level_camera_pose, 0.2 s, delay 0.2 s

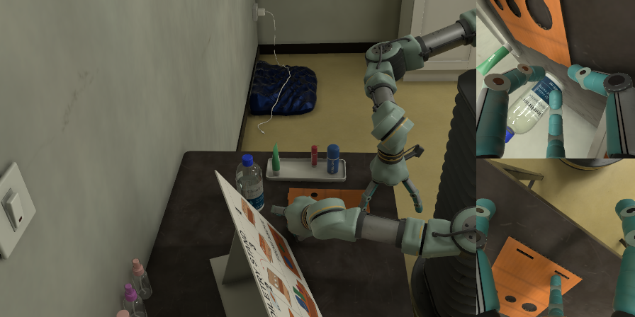R 307 954 1050, 6 99 12, -3 12 -99, 142, tips 0 -82 147, 71 41 147, -71 41 146. L 52 942 994, -31 61 72, 16 79 -60, 32, tips 0 26 147, 20 -11 146, -20 -11 146. Base. Camera 978, -5 60 80, 100 8 0
R577738512506599512497512401142t500500500i500500500m500500500 L513735498469561572516579440032t500500500i500500500m500500500 B500500500

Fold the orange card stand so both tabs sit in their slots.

R577740513509599513497514401142m501501501 L513737499469561573516579440032t500499500
